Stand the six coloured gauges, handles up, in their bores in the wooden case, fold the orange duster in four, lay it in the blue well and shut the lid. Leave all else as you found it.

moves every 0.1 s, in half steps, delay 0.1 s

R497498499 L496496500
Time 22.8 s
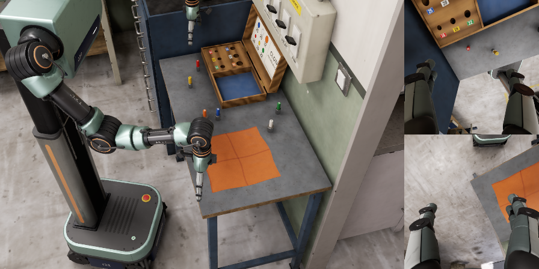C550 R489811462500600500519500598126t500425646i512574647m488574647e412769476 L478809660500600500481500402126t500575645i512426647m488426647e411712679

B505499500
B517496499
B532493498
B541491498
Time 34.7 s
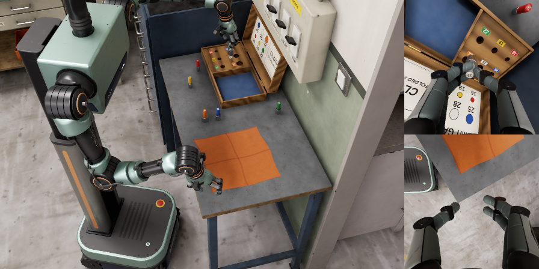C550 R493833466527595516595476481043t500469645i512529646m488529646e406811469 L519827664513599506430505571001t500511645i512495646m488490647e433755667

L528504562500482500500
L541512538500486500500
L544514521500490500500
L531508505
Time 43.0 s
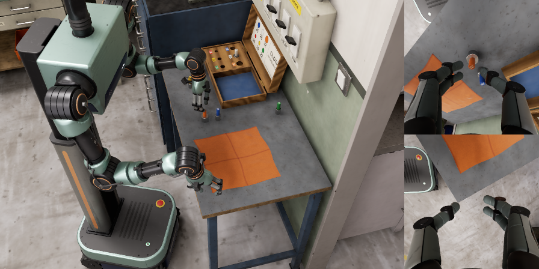C550 R493833465527595516595476481043t500469645i512529646m488529646e406811469 L488846582510599489545505589030t500524645i512477647m488477647e409810611

L501530502t500495500i500506500m500505500
L503528501t500495500i500506500m500505500
L502526499t500495500i500506500m500505500
L502520499t500495500i500506500m500505500
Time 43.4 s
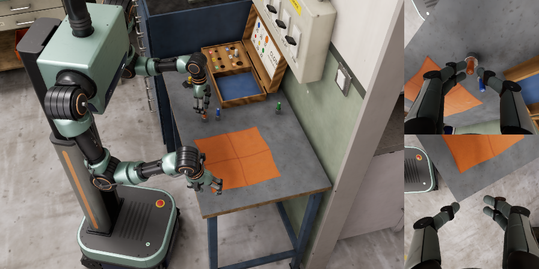C550 R493833465527595516595476481043t500469645i512529646m488529646e406811469 L489852582510599489545505589016t500517645i512484647m488483647e408811610

L499510498t500495500i500506500m500505500
L497502499t500495500i500506500m500505500
Lt500495500i500501500m500505500
Lt500500499m500503500
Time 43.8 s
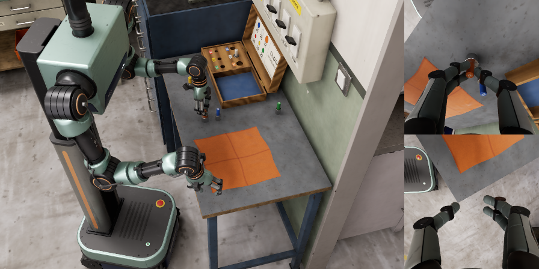C550 R493833465527595516595476481043t500469645i512529646m488529646e406811469 L489854581510599489545505589006t500512646i512490647m488489647e408811609

L498500501t500496498i500505498m500503498
Lt500492497i500508497m500505497
Lt500492497i500508497m500505497
hold
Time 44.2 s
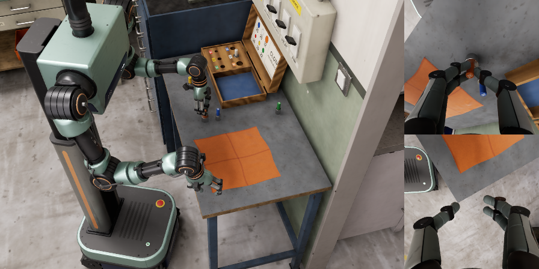C550 R493833465527595516595476481043t500469645i512529646m488529646e406811469 L489855581510599489545505589004t500511645i512491647m488490646e408811609

hold
L498498501
L498496501
L498488501
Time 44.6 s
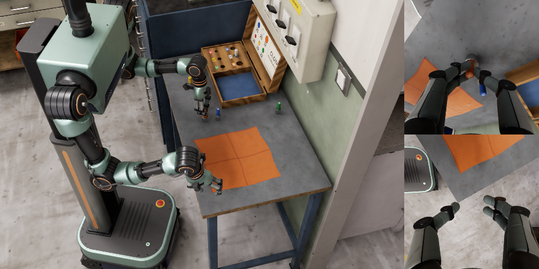C550 R493833465527595516595476481043t500469645i512529646m488529646e406811469 L489855582510599489545505589004t500511645i512491647m488490646e408811609

L500470504
L505448511
L512428525t500492496i500507497m500506498
L520422537t500491496i500508497m500507498
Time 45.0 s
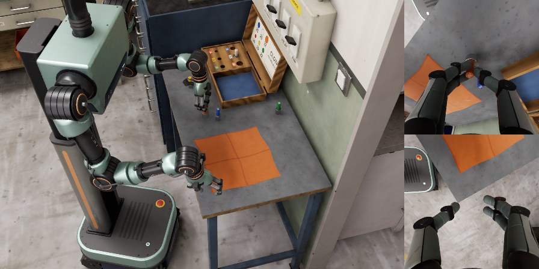C550 R493833465527595516595476481043t500469645i512529646m488529646e406811469 L490848583510599489545505589004t500511645i512491647m488490646e410810612

L534434550500498500500t500490495i500509496m500508497
L547456559500496500500t500490496
L562476572500496500500
L572490583500496500500
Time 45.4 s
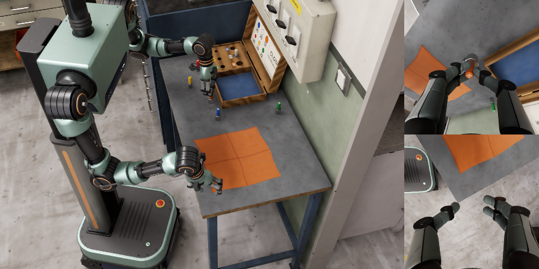C550 R493833465527595516595476481043t500469645i512529646m488529646e406811469 L498836594510599490543505590003t500510645i512491647m488490646e421803630

L583496593499494498500
L585496596499494498500
L582496600501494497500
L577496603502494499500
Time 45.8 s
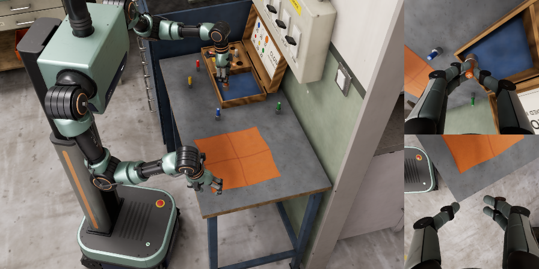C550 R493833466527595516595476481043t500469645i512529646m488529646e406811469 L515836614510599489540506592003t500510645i512491647m488490646e433791644

L563496610502492499500
L545496616500492500500
L525496624501492497500
L513498627501492497500
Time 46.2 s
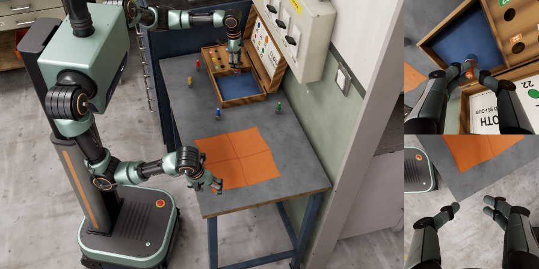C550 R493833465527595516595476481043t500469645i512529646m488529646e406811469 L527836638511599490535506594003t500510645i512491646m488490646e441783649

L509506614502492499500
L513516600502492499500
L515526573
L516528550502498499500
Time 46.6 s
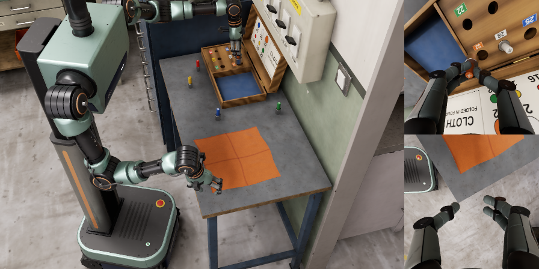C550 R493833466527595516595476481043t500469645i512529646m488529646e406811469 L530839661512599491530506595003t500510645i512491646m488490646e443776653

L509516522
hold
L496496497
hold
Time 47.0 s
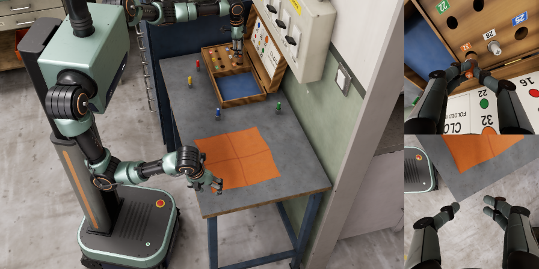C550 R493833466527595516595476481043t500469645i512529646m488529646e406811469 L532842666512599491529505595003t500510645i512491646m488490646e448777650

hold
hold
hold
L496494497
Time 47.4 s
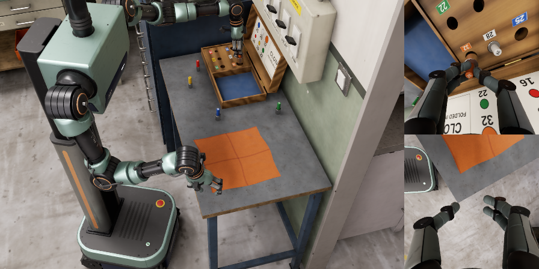C550 R493833466527595516595476481043t500469645i512529646m488529646e406811469 L532842666512599491529505595003t500510645i512491646m488490646e448777650

hold
L496494497
hold
hold
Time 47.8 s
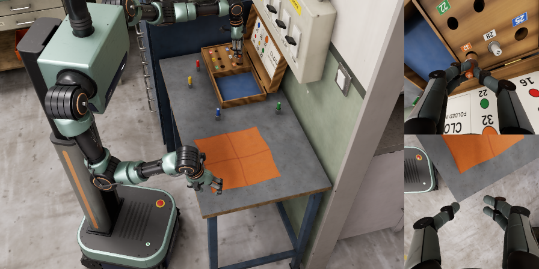C550 R493833466527595516595476481043t500469645i512529646m488529646e406811469 L531842665512599491529505595003t500510645i512491646m488490646e447777650

L499504498497500504500
L499512498495500504500
L499512498497500504500
L497506499
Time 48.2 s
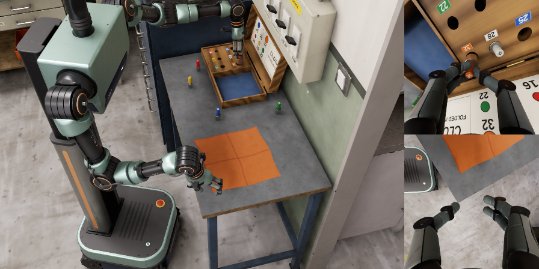C550 R493833466527595516595476481043t500469645i512529646m488529646e406811469 L532844665510599489529508595003t500510645i512491646m488490646e450778648

L496504497
L495506498
L495512498
L497520499
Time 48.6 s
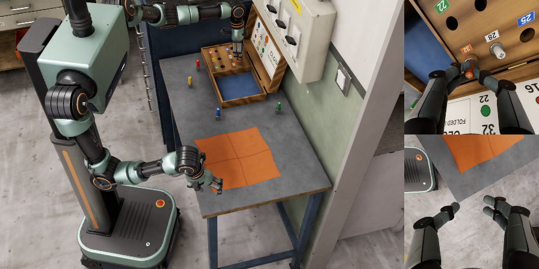C550 R493833466527595516595476481043t500469645i512529646m488529646e406811469 L531846665510599489529508595003t500510645i512491646m488490646e450778647

L499522498
L498520496
L497512499
L497506499
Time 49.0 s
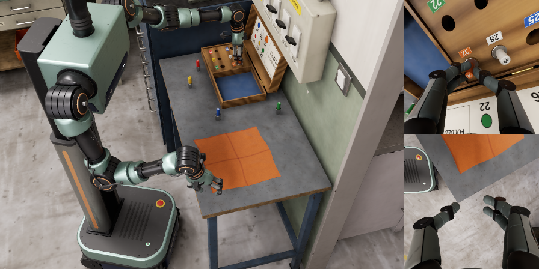C550 R493833466527595516595476481043t500469645i512529646m488529646e406811469 L532851665509599489529508595003t500510645i512491646m488490646e452780645

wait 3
Li500508497
hold
L496498500
hold
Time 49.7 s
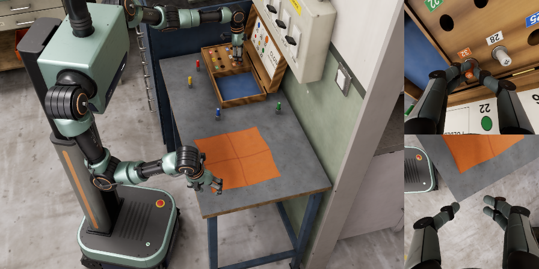C550 R493833466527595516595476481043t500469645i512529646m488529646e406811469 L532852665510599489529507595003t500510645i512491646m488490646e452780645

hold
hold
L497500499t500495498i500504499m500504499
Lt500501500i500500501m500501500
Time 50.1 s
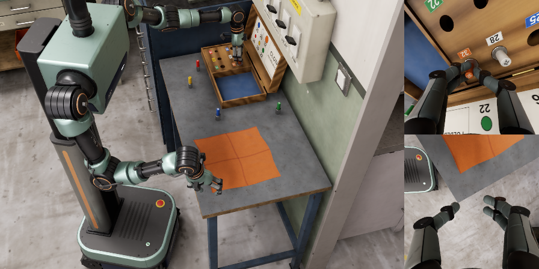C550 R493833465527595516595476481043t500469645i512529646m488529646e406811469 L532852665510599489529507595003t500510645i512491646m488490646e452780645

Lt500502500i500499500m500499500
Lt500503500i500497500m500497500
L497498499t500503500i500496500m500496500
L497490499t500507500i500490500m500492500
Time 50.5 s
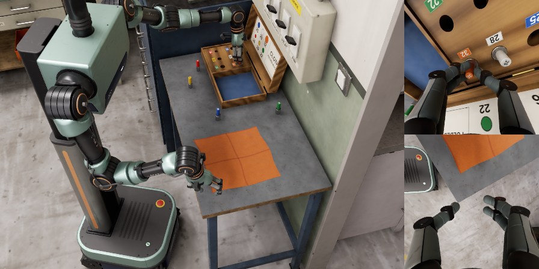C550 R493833465527595516595476481043t500469645i512529646m488529646e406811469 L531852665510599489529507595007t500513645i512490647m488488647e452780645

L492472497t500510500i500488499m500487499
L485454496m500492500
L470438493i500495500
L455432486
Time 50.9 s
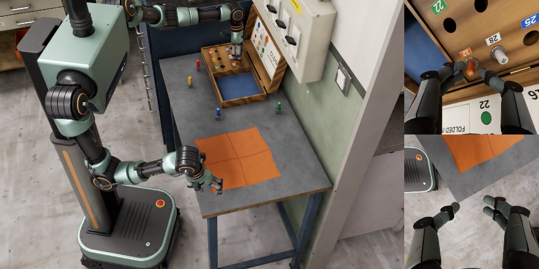C550 R493833466527595516595476481043t500469645i512529646m488529646e406811469 L530848665510599490529507595027t500522645i512479646m488477646e449779648

L452432475500502500500
L462440459
L483458437498504501500
L502476423498506501500
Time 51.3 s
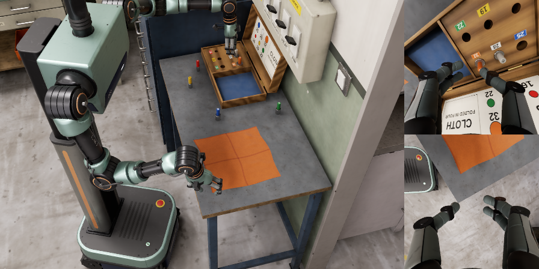C550 R493833466527595516595476481043t500469645i512529646m488529646e406811469 L522835660510599490530506595030t500524645i512477647m488477647e437770659

L517490403499508498500
L521496387499508498500
L507498378500508500500
L491496373502508499500
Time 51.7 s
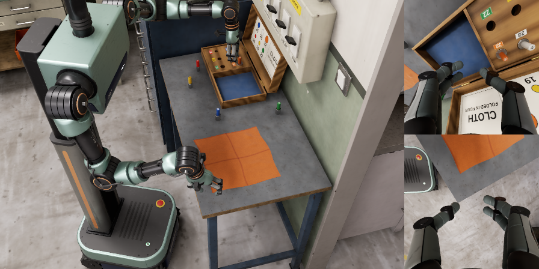C550 R493833465527595516595476481043t500469645i512529646m488529646e406811469 L525832642510599489535507594030t500524645i512477647m488477647e440777654

L466496376501508497500
L449496382499506498500
L437498389500506500500
L434500392500506500500
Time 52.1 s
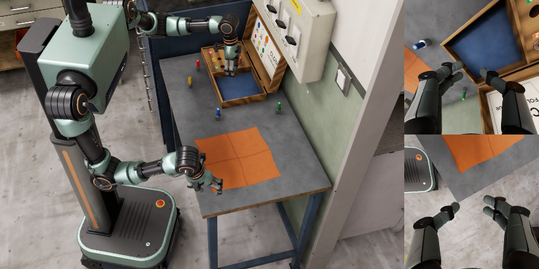C550 R493833465527595516595476481043t500469645i512529646m488529646e406811469 L520832616510599489540506592030t500524645i512477647m488477647e439789643

L437504399500506500500
L444514407500504500500
L452534421500504500500
L461554430
